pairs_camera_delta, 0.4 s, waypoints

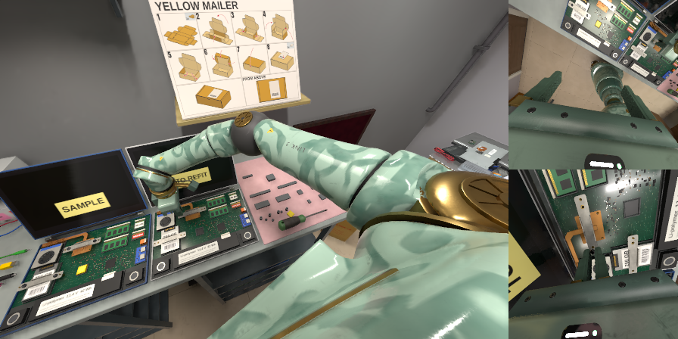R -266 147 599, 0 69 72, 34 68 -65, 8. L -438 114 176, 0 69 72, 81 -42 41, 110. Base. Head -36 46. Camera 585, 0 -69 -72

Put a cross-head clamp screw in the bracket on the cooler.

R: position x=-1 y=+6 z=+6 rotation rx=-0.5 ry=+0.0 rz=+0.0 grip=-8 | L: position x=+0 y=+0 z=+0 | base forward=+0 left=+0 turn_left=+0.0 | head pan=+0.1 tilt=+0.0
